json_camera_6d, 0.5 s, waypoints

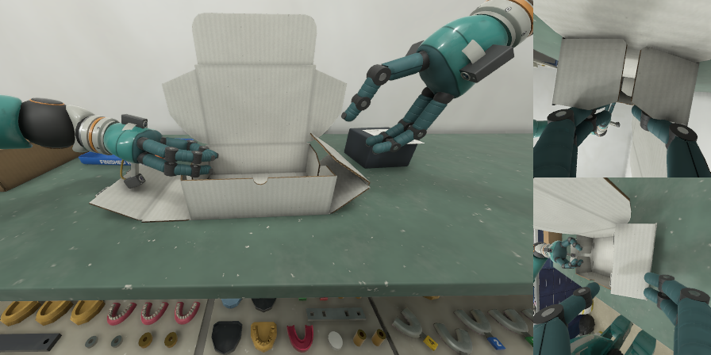R 154 -75 271, -65 59 48, 76 45 47, 61, tips 0 -40 145, 12 38 147, -12 38 147. L -106 -35 316, 96 20 18, -8 -39 92, 28, tips 0 22 145, 12 -24 146, -12 -24 146. Base. Head 0 30. Camera 1063, 0 -87 -50
{"right": {"position": [0.154, -0.075, 0.271], "rotation": [-0.064, -0.667, 0.742, 0.758, 0.452, 0.471], "gripper": 0.061, "thumb": [0.000, -0.040, 0.145], "index": [0.012, 0.038, 0.147], "middle": [-0.012, 0.038, 0.147]}, "left": {"position": [-0.106, -0.035, 0.316], "rotation": [-0.256, 0.897, 0.362, -0.083, -0.393, 0.916], "gripper": 0.028, "thumb": [0.000, 0.022, 0.145], "index": [0.012, -0.024, 0.146], "middle": [-0.012, -0.024, 0.146]}, "base": [0.000, 0.000, 0.000], "head": [0.003, 0.523]}

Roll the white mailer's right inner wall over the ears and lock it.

{"right": {"position": [0.143, -0.037, 0.315], "rotation": [-0.073, -0.729, 0.681, 0.623, 0.500, 0.602], "gripper": 0.061, "thumb": [0.000, -0.040, 0.146], "index": [0.012, 0.038, 0.147], "middle": [-0.012, 0.038, 0.147]}, "left": {"position": [-0.107, -0.028, 0.321], "rotation": [-0.248, 0.901, 0.356, -0.085, -0.387, 0.918], "gripper": 0.031, "thumb": [0.000, 0.024, 0.145], "index": [0.012, -0.024, 0.146], "middle": [-0.012, -0.023, 0.146]}, "base": [0.000, 0.000, 0.000], "head": [0.004, 0.523]}
